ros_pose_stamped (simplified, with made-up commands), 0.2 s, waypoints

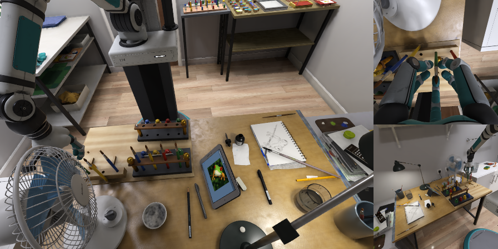R 638 -176 163, -1 0 -100, -87 -50 1, 27, tips 0 -22 147, 20 -7 147, 13 17 147, -12 17 147, -20 -7 147. Base. Camera 964 244 668, -65 -2 -76, 6 100 -7
pose: {position: {x: 0.6378, y: -0.1758, z: 0.1631}, orientation: {x: 0.865, y: -0.502, z: -0.004, w: 0.002}}
gripper: {position: 0.0266}
thumb: {thumb_x: 0.0000, thumb_y: -0.0218, thumb_z: 0.1466}
index: {index_x: 0.0201, index_y: -0.0066, index_z: 0.1469}
middle: {middle_x: 0.0125, middle_y: 0.0173, middle_z: 0.1467}
ring: {ring_x: -0.0121, ring_y: 0.0169, ring_z: 0.1468}
little: {little_x: -0.0199, little_y: -0.0066, little_z: 0.1468}
base: {forward: 0.0000, left: 0.0000, turn_left: 0.000}

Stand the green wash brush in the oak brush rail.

pose: {position: {x: 0.6381, y: -0.1760, z: 0.1407}, orientation: {x: 0.865, y: -0.502, z: -0.003, w: 0.001}}
gripper: {position: 0.0265}
thumb: {thumb_x: 0.0000, thumb_y: -0.0218, thumb_z: 0.1465}
index: {index_x: 0.0200, index_y: -0.0061, index_z: 0.1464}
middle: {middle_x: 0.0119, middle_y: 0.0165, middle_z: 0.1465}
ring: {ring_x: -0.0119, ring_y: 0.0169, ring_z: 0.1463}
little: {little_x: -0.0197, little_y: -0.0066, little_z: 0.1465}
base: {forward: 0.0000, left: -0.0002, turn_left: 0.000}
